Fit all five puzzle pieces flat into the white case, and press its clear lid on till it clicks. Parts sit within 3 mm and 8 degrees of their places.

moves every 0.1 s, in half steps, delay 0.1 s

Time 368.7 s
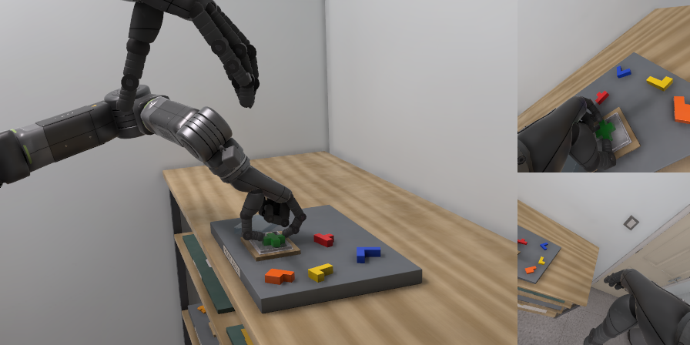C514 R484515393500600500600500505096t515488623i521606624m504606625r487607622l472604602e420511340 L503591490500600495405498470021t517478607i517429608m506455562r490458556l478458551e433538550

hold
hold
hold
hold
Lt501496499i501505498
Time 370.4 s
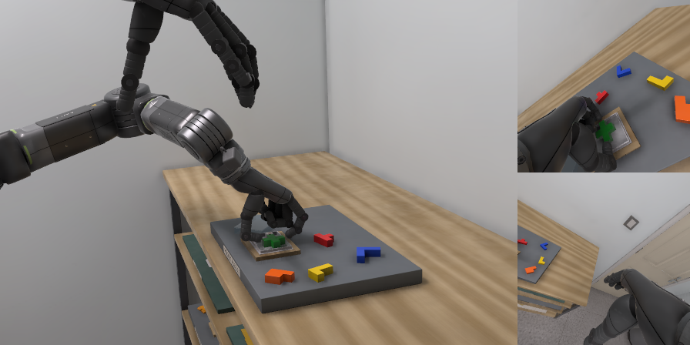C514 R484515393500600500600500505096t515488623i521606624m504606625r487607622l472604602e421512341 L503591490500600495405498470026t516482607i516424608m506456572r490460563l478460556e433537550

Lr500500502l500500502
Lm500500501r500500502
L497496501t500503500i499498499l501500502
L497490501
L499482497500502500500t500502500i500498500
L500472483503512499500
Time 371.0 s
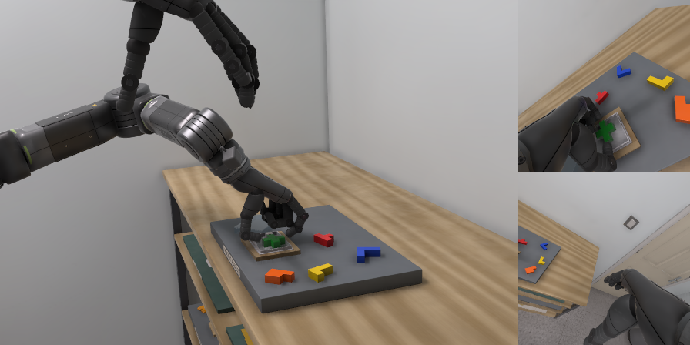C514 R484515393500600500600500505096t515488623i521606624m504606625r487607622l472604602e421512341 L503590490500600495405498470029t516483607i516423607m506457574r490460566l479460559e433537550

L500464460503526499500l500501500
L503464424504548500500
L508468394504568500500e528494455
L509486379504578500500e533502446
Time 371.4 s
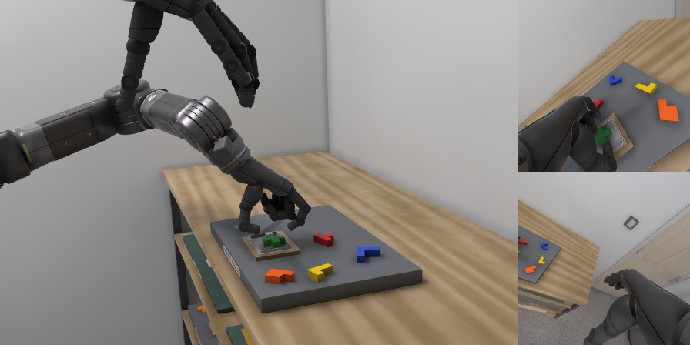C514 R484515393500600500600500505096t515488623i521606624m504606625r487607622l472604602e421512341 L504585483499600496401499485030t516484607i516422608m506457574r490460566l479461559e434535547

L508500381503578497500e533510446
L506514406503562497500
L504516433501544496500
L502514467499522497500
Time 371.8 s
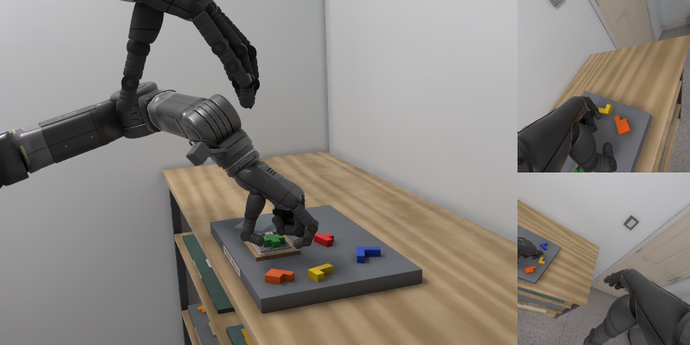C514 R484515393500600500600500505096t515488623i521606624m504606625r487607622l472604602e421512341 L505584461499600500406499534030t516484607i516422608m506457574r490460566l479461559e440536537

L498510489498510499500
L497504501
hold
hold
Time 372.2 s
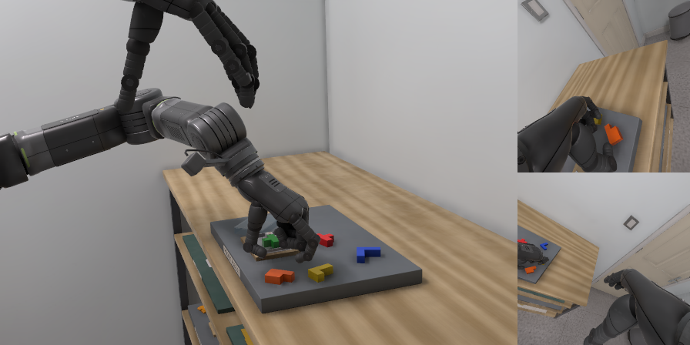C514 R484515393500600500600500505096t515488623i521606624m504606625r487607622l472604602e421512341 L506586457500600500410500544030t516484607i516422608m506457574r490460566l479461559e442539535

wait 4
L499498504
hold
hold
L497498501
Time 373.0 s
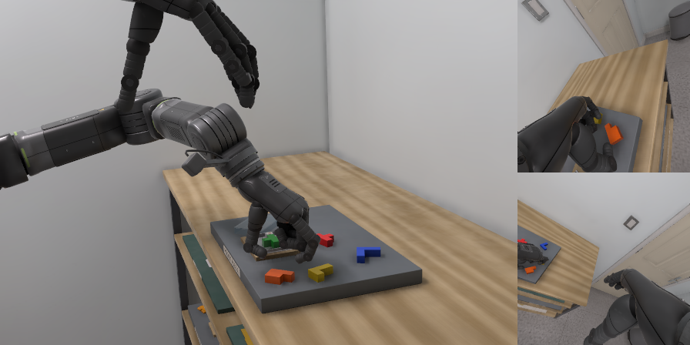C514 R484515393500600500600500505096t515488623i521606624m504606625r487607622l472604602e421512341 L506587457500600500410500543030t516484607i516422608m506457574r490460566l479461559e442539535

hold
L497502501
L497510501
L497516501
L499520502
L499518502
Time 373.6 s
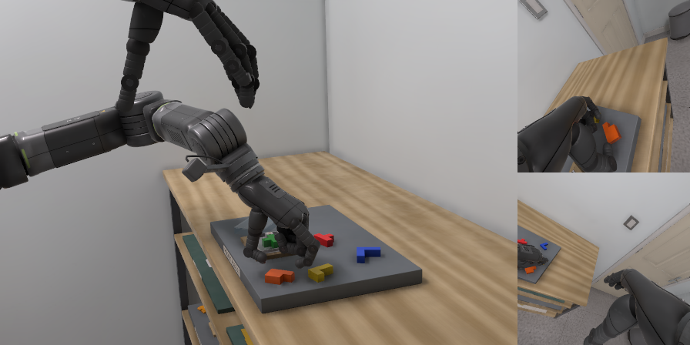C514 R484515393500600500600500505096t515488623i521606624m504606625r487607622l472604602e421512341 L506589457500600500410500543030t516484607i516422608m506457574r490460566l479461559e442540535

L499514502
L497508501
L497504501
hold
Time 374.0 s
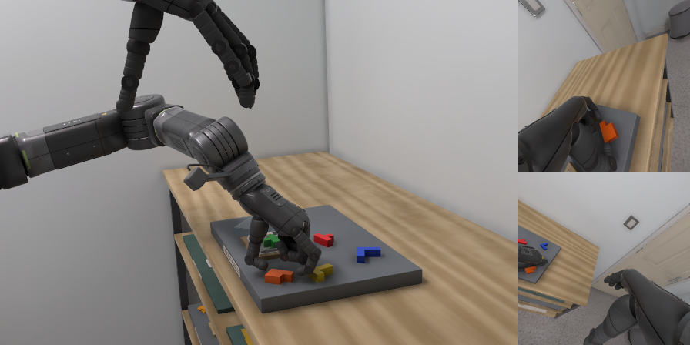C514 R484515393500600500600500505096t515488623i521606624m504606625r487607622l472604602e421512341 L506592457500600500410500543030t516484607i516422608m506457574r490460566l479461559e442542535

hold
Lt500498500i500503500
Lt500495500i500505500
Li501505500
Lt501496500i501505500
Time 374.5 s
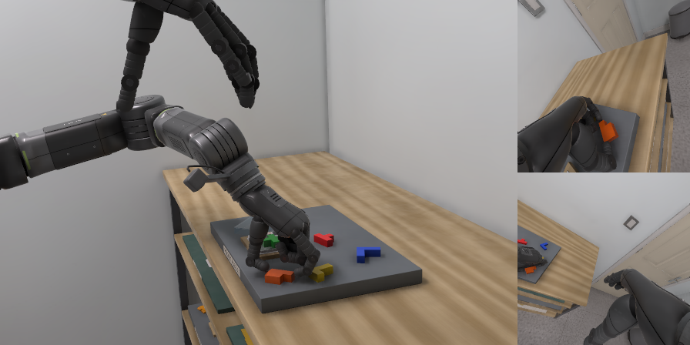C514 R484515393500600500600500505096t515488623i521606624m504606625r487607622l472604602e421512341 L506592457500600500410500543025t516481607i516426608m506457574r490460566l479461559e442542535

Li501505500
Lt500498500i500505500
Lt500502499i500501499
Lt500498498i500503498m500500498r500499498l500499499
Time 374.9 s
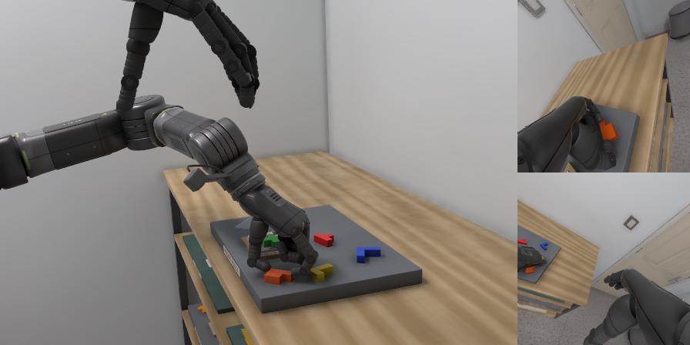C514 R484515393500600500600500505096t515488623i521606624m504606625r487607622l472604602e421512341 L506592457500600500410500543021t516479607i517430608m506457574r490460566l479461559e442542535

Lt500497498i500503498m500500497r500500497l501500498
Lt500494499i501505499m500500497r500500497l501500497
Li501507499m500500497r500500497l501500497
Lt500494499i501508498m500500497r500500497
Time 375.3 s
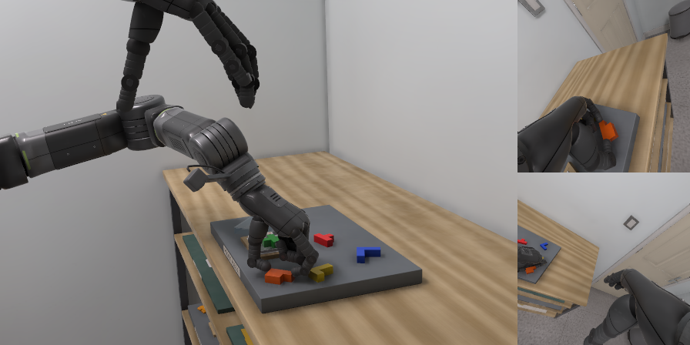C514 R484515393500600500600500505096t515488623i521606624m504606625r487607622l472604602e421512341 L506592457500600500410500543020t517478607i517430608m506456571r490460563l479461557e442542535

Lt500493498i501509497m500500497r500500497l500500498
Lt500492497m500500497r500500497l500500498
L497494501
L497488501m500500497r500499497l500499498
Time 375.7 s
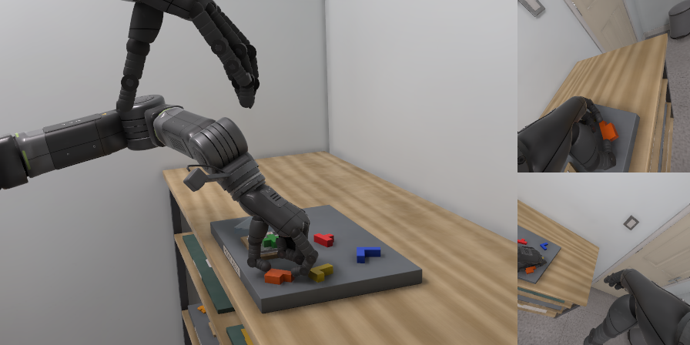C514 R484515393500600500600500505096t515488623i521606624m504606625r487607622l472604602e421512341 L506592457500600500410500543020t517479607i517430608m506456567r490460560l479461554e442542535

L497476503500496500500
L496466505500492500500m500500497l500499498
L493460512500480500500
L491462524500460500500m500499498r500499499l500499499e492464499
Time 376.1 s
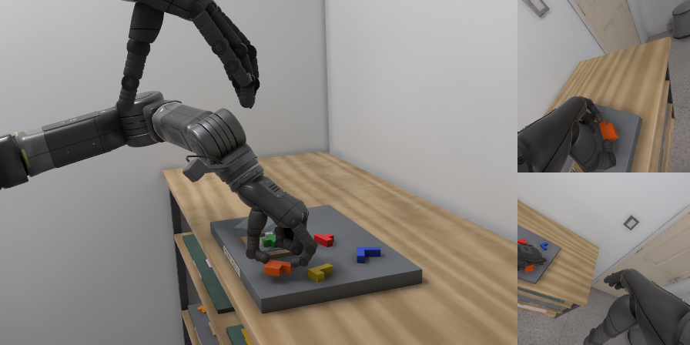C514 R484515393500600500600500505096t515488623i521606624m504606625r487607622l472604602e421512341 L506588458500600500408500540020t517478607i517430608m506456564r490459557l478459552e442540535

L488468538500436500500e491458496
L483480551498414499500e493460491
L478490558498400499500r499499499e498468482
L479496562498392499500e504476474
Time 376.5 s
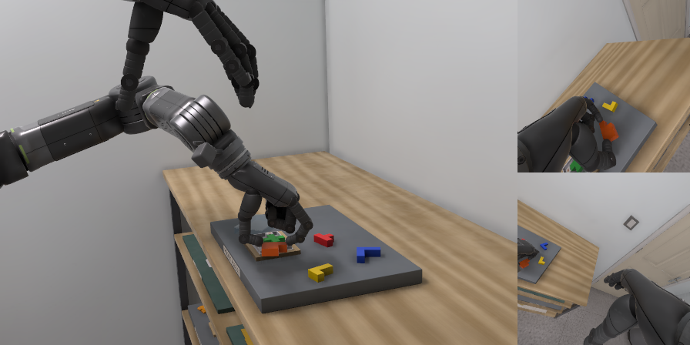C514 R484515393500600500600500505096t515488623i521606624m504606625r487607622l472604602e421512341 L503583465500600499400500497021t517478607i517430608m506455563r490458557l478459551e440533535

L479498562500390500500e508484467
L479498562500388500500e512492462
L477500562500390500500e511488459
Re502502501 L477500562500390500500e503462452
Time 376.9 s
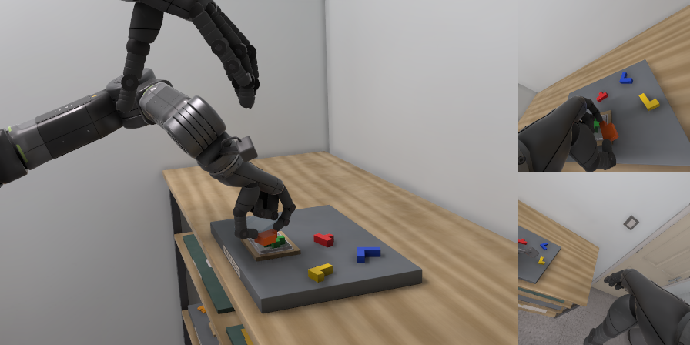C514 R484515393500600500600500505096t515488623i521606624m504606625r487607622l472604602e421512341 L500583477502600498427500431021t517478607i517430608m506455563r489458556l478459551e441529530

L476498564500390500500e494444447
L477498562501390498500e495450445
L481500557501402498500e501480464
L484506547502416501500e508508478
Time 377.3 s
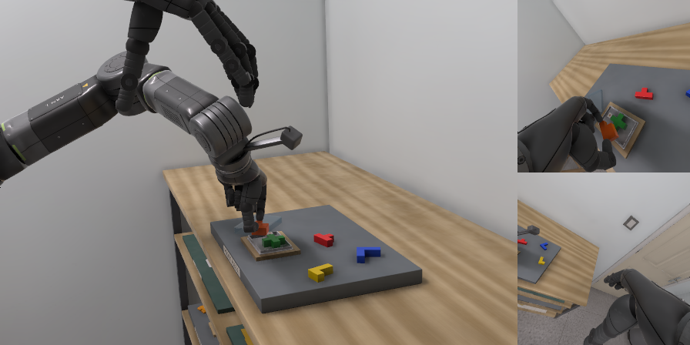C514 R484515393500600500600500505096t515488623i521606624m504606625r487607622l472604602e421512341 L496583488504600500491500400021t517478607i517430608m506455563r489458556l478459551e440521522

L488508536499440502500e510516491
L490510522499464502500
L494504511500484500500
L494506504
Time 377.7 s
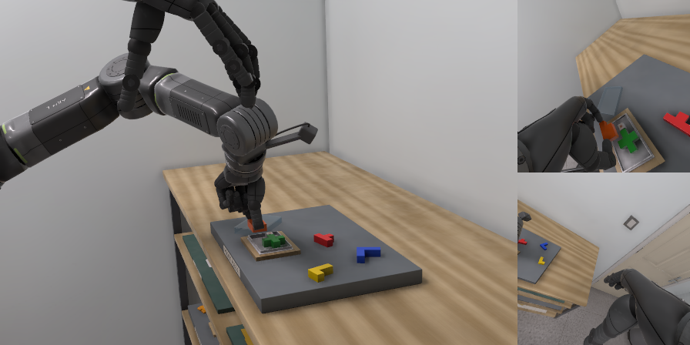C514 R484515393500600500600500505096t515488623i521606624m504606625r487607622l472604602e421512341 L494585494503600501527500404021t517478607i517430608m506455563r489458556l478459551e441522520

hold
hold
hold
hold
hold
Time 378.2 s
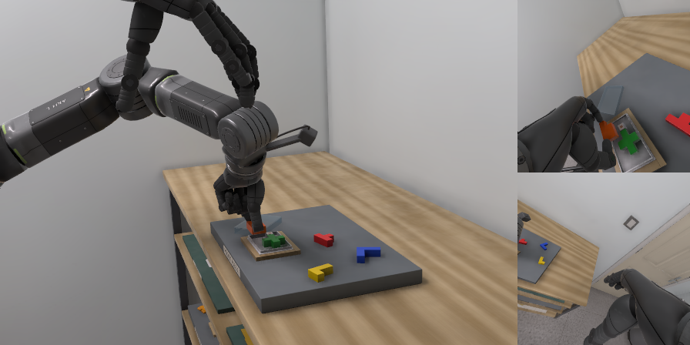C514 R484515393500600500600500505096t515488623i521606624m504606625r487607622l472604602e421512341 L494585494503600501528500404021t517478607i517430608m506455563r489458556l478459551e442523520

L499504502500498500500
L500510500
L500514500
L499510502
L502504501
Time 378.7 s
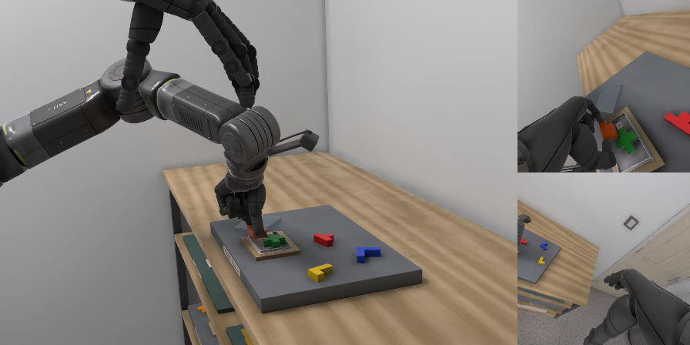C514 R484515393500600500600500505096t515488623i521606624m504606625r487607622l472604602e421512341 L494588494503600501529500404021t517478607i517430608m506455563r489458556l478459551e442524519

L503502499
L503500499
L500502500
L499502502
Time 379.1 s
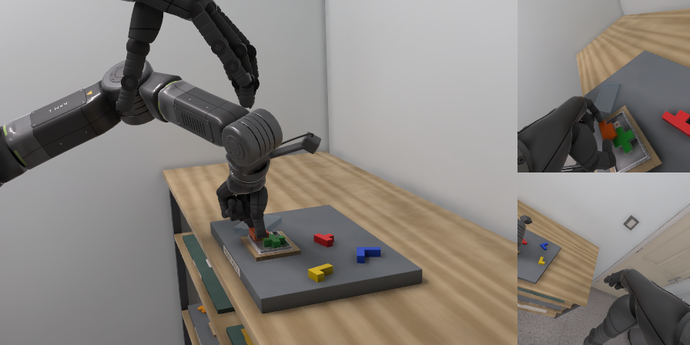C514 R484515393500600500600500505096t515488623i521606624m504606625r487607622l472604602e421512341 L495588494503600501529500404021t517478607i517430608m506455563r489458556l478459551e443525519

L497506501
hold
L497504503
L497500503
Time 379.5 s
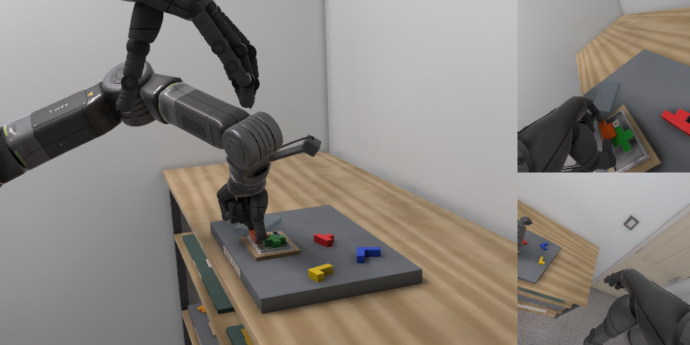C514 R484515393500600500600500505096t515488623i521606624m504606625r487607622l472604602e421512341 L495590494503600501529500404021t517478607i517430608m506455563r489458556l478459551e443525519

hold
hold
Lt499494498i501507497r500499500
Lt500498499i501503499
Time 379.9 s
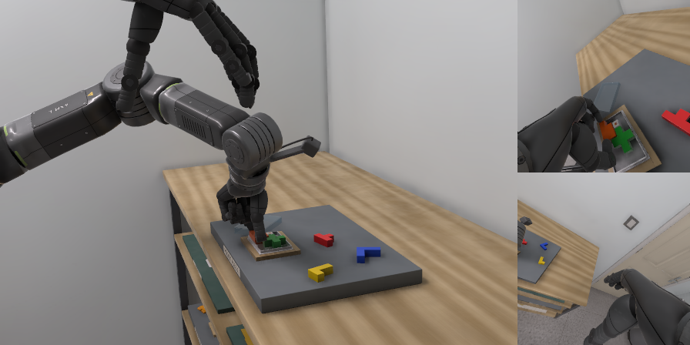C514 R484515393500600500600500505096t515488623i521606624m504606625r487607622l472604602e421512341 L495590494503600501529500404021t517478607i517430608m506455563r489458556l478459551e443526519

Lt500501500i500499500r500501500
Lt500502500r500501500
Lt500503500i500498500
Li499496500m500501504r500501502l501501502
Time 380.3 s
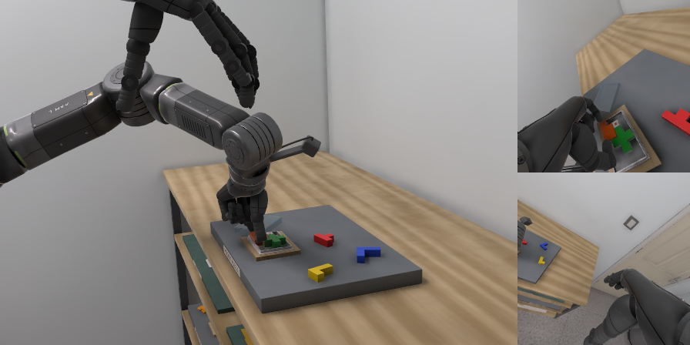C514 R484515393500600500600500505096t515488623i521606624m504606625r487607622l472604602e421512341 L495590494503600501529500404023t516480607i517429608m506455563r490458556l478459551e443526519

Lm500501506r500501506l501502505
Lm500500507l500501504
Lm500500506
Lm500500505r500500502l500500502
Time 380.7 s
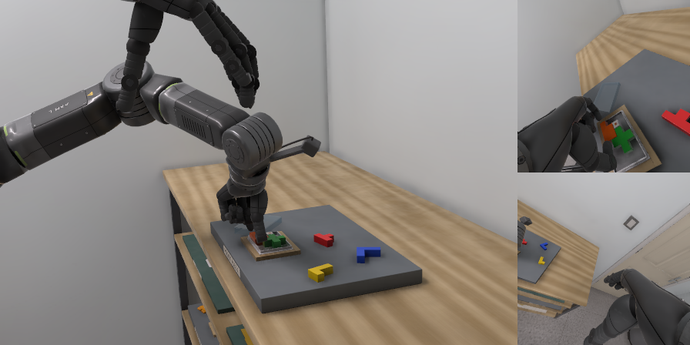C514 R484515393500600500600500505096t515488623i521606624m504606625r487607622l472604602e421512341 L495590494503600501529500404026t517481607i516425608m506456570r490459562l478460555e443526519

Lr500500502
Lm500500502r500500502
Lr500500502l501500502
Lr500500502
hold
Ll500500501
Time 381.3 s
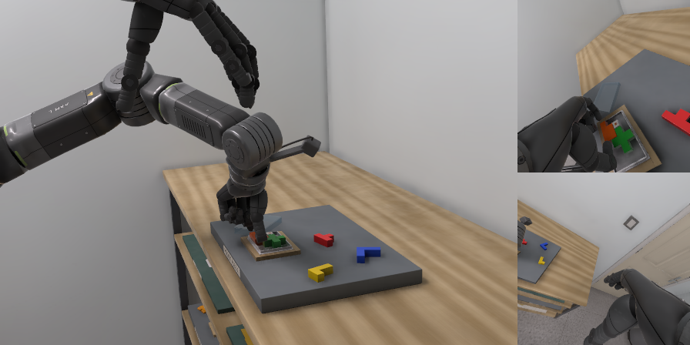C514 R484515393500600500600500505096t515488623i521606624m504606625r487607622l472604602e421512341 L495590494503600501529500404026t517481607i516425608m506456574r490459566l479460559e443526519

L497494501
L497488501
L504480501501506498500
L512474502500518500500
L533470502498542499500t500499499i500501499
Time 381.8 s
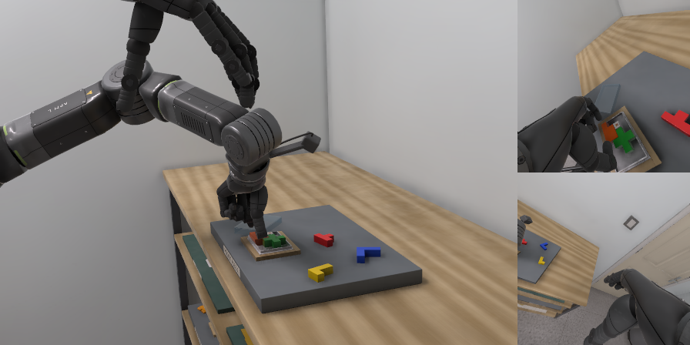C514 R484515393500600500600500505096t515488623i521606624m504606625r487607622l472604602e421512341 L496588494504600502526501404026t517481607i516425608m506456574r490459566l478461559e443525519

L559470501499572502500t500497499i501504499m500500499e494484500
L581476501499596502500t500498500i500503500m500500501e490484509
L588486499501608503500t500499500i500501500m500500501
L590498500501610503500t500496499i500503499m500500498r500500498l501500499
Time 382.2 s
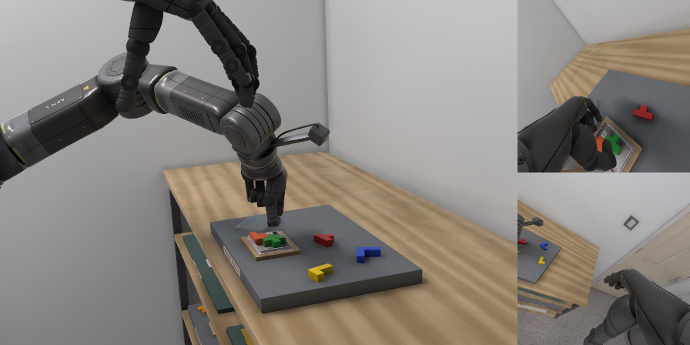C514 R484515393500600500600500505096t515488623i521606624m504606625r487607622l472604602e421512341 L508583494502600499478500402022t517479606i517428608m506457574r490459566l478461559e441522519

L590508500502610501500t500499500i500501500m500500499r500501500l501500500
L577512501500594500500t500499500i500503500e500526534
L553514501501566498500i500499501m500500501r500500501
L527512502501536498500m500500501
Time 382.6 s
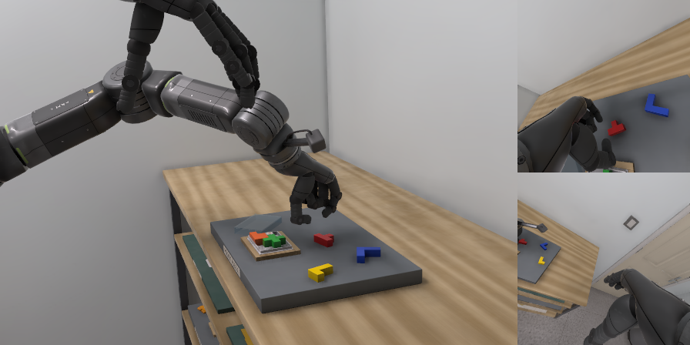C514 R484515393500600500600500505096t515488623i521606624m504606625r487607622l472604602e421512340 L524584493499600500422499437019t516477606i517431607m506457573r490460566l479461559e441525525

L510510502499516497500
L502504501
hold
hold
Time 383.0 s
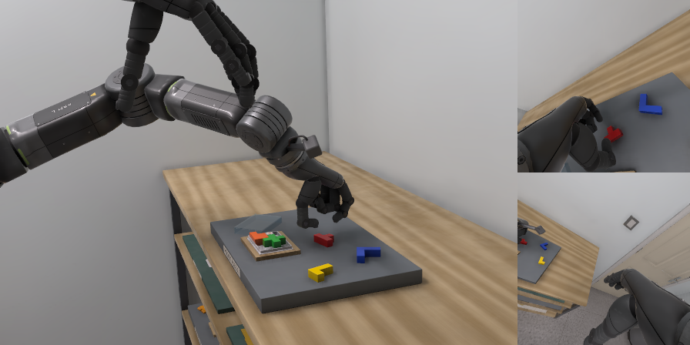C514 R484515393500600500600500505096t515488623i521606624m504606625r487607622l472604602e421512341 L526586493500600500416500446019t516477606i517429608m506457574r490460566l479461559e441527528

hold
L497506501
L497514501
L497520501
L498520499
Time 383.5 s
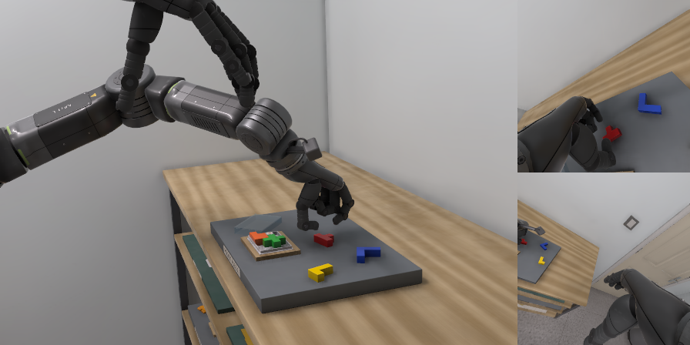C514 R484515393500600500600500505096t515488623i521606624m504606625r487607622l472604602e421512341 L526588493500600500416500446019t516477606i517429608m506457574r490460566l479461559e442528528

L497516501
L497512501
L499506502
L497504501
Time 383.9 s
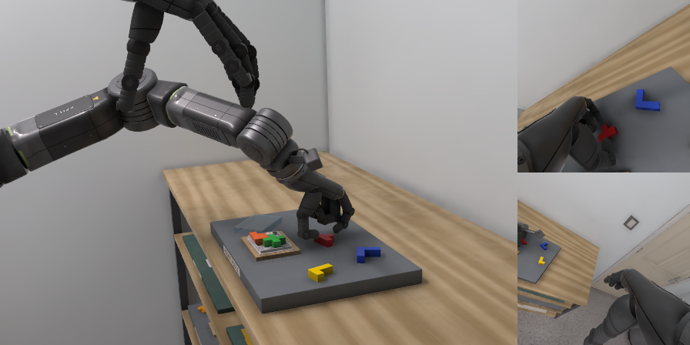C514 R484515393500600500600500505096t515488623i521606624m504606625r487607622l472604602e421512341 L526591493500600500416500446019t516477606i517429608m506457574r490460566l479461559e442530528

hold
hold
hold
Lt501496501i501505500
hold
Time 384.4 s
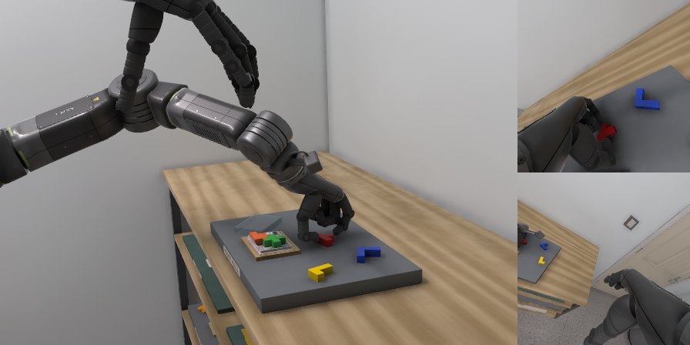C514 R484515393500600500600500505096t515488623i521606624m504606625r487607622l472604602e421512341 L526592493500600500416500446019t516477606i517429608m506457574r490460566l479461559e442530528

Lt501496500i501505500
Li500505500
Lt500498500i500505500
Lt500498500i500505500
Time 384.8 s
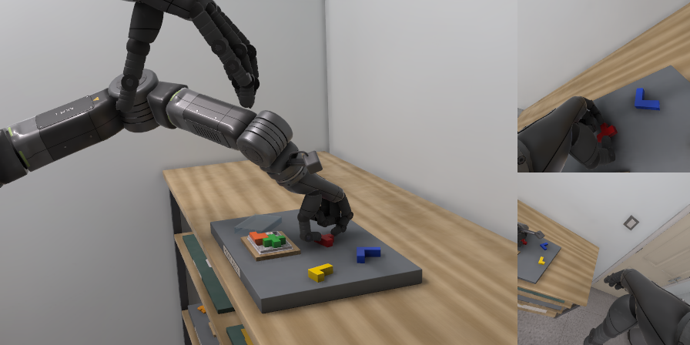C514 R484515393500600500600500505096t515488623i521606624m504606625r487607622l472604602e421512341 L526592493500600500416500446012t518473607i518435608m506457574r490460566l479461559e442530528

Lt500499499i501502498
Lt500496498i501505497m500500497r500500497l500500498
Lt500493497i501507496
Lm500500497r500500497l500500497
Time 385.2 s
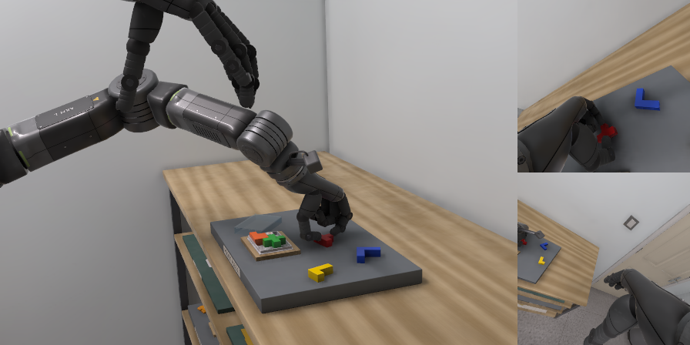C514 R484515393500600500600500505096t515488623i521606624m504606625r487607622l472604602e421512341 L526592493500600500416500446011t517473607i518436608m506456573r490460565l479460559e442530528

Lm500500497r500500497
L499498502m500500497l501499498
Lm500500497r500500497l501499498
hold
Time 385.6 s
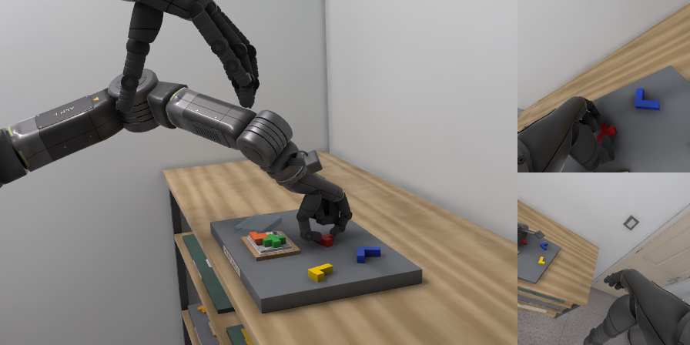C514 R484515393500600500600500505096t515488623i521606624m504606625r487607622l472604602e421512341 L526592493500600500416500446011t517472607i518436608m506456569r490460561l479460556e442530528

Lt500494496m500500497r500499497l500500498
L497496501
L497488501m500500497r500499498l500500498
L494474500500502500500
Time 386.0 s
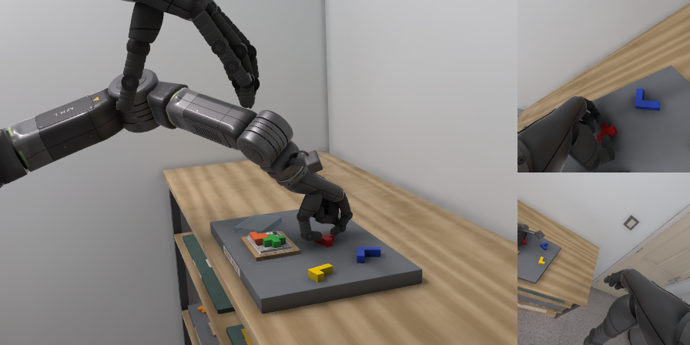C514 R484515393500600500600500505096t515488623i521606624m504606625r487607622l472604602e421512341 L526592493500600500416500446011t517472607i518436608m506456565r490459558l479460553e442530528

L471460493500508500500e485470516
L442452484498518499500m500499499r500499499l500499499e470456534
L405460473497526497500
L385476465496532499500
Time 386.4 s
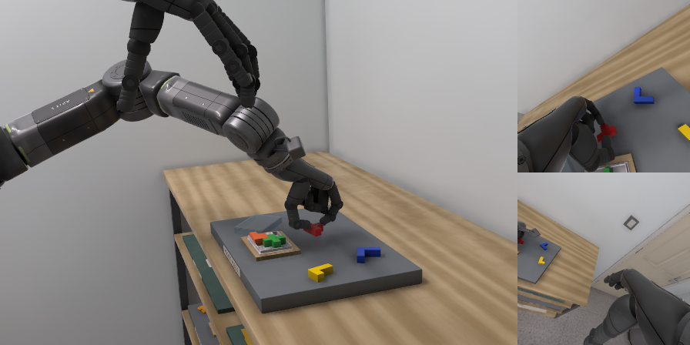C514 R484515393500600500600500505096t515488623i521606624m504606625r487607622l472604602e421512341 L520585491501600499412500452011t518472607i518436608m506456563r490458557l478459551e439525531

L389496467496532499500r499499499
L413506476497526501500
L452510486497514501500
L481508495
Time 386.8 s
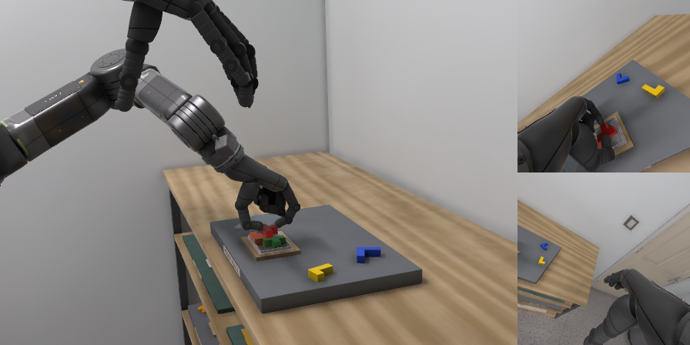C514 R484515393500600500600500505096t515488623i521606624m504606625r487607622l472604602e421512340 L500584485502600497405501469011t518472607i518436608m506455563r490457556l478458551e431521543

L496504499
hold
hold
L497498501500502500500
hold
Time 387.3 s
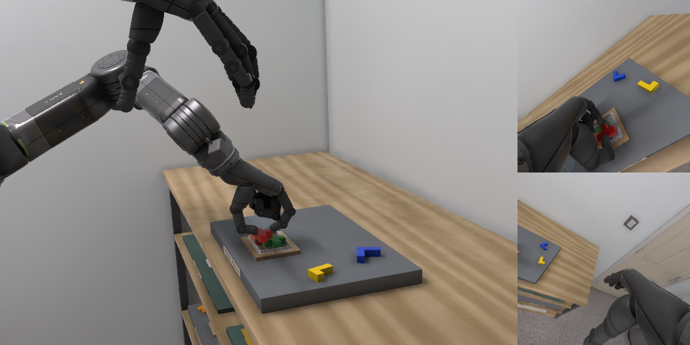C514 R484515393500600500600500505096t515488623i521606624m504606625r487607622l472604602e421512341 L499585485501600497405500470011t518472607i518436608m506455563r490457556l478458551e431521544

hold
hold
L497504501
L497510501502502501500e502498494
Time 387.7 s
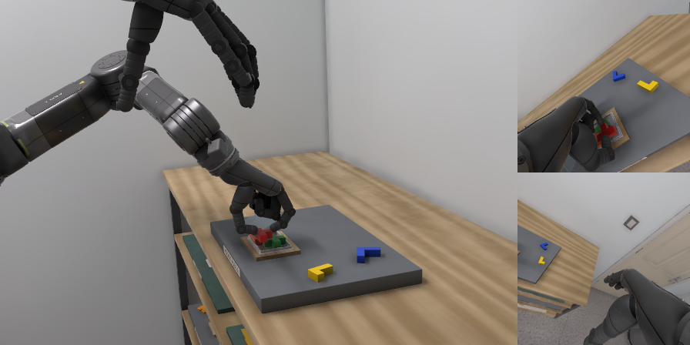C514 R484515393500600500600500505096t515488623i521606624m504606625r487607622l472604602e421512340 L499585485501600497404500471011t518472607i518436608m506455563r490457556l478458551e431521544

L497512501
L497508501
L500504504501500498500
L502502507
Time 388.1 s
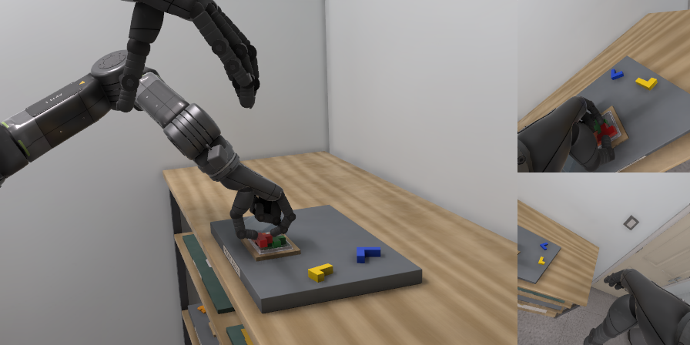C514 R484515393500600500600500505096t515488623i521606624m504606625r487607622l472604602e421512341 L499588485501600498404500472011t518472607i518436608m506455563r490457556l478458551e431521543

L500502506
hold
L497504501
L500504500
